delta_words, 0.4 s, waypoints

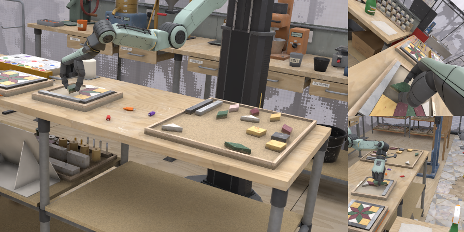R -364 472 1763, -2 100 1, -90 -3 43, 16, tips 20 32 149, 21 80 150, 8 54 76, -14 51 67. Base. Camera 535, 2 31 95, 100 -8 0

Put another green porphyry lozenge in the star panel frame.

R left 4 down 1 away 1 cw 1 close 15t502521495i503478493m500499501r500499501 B500500500
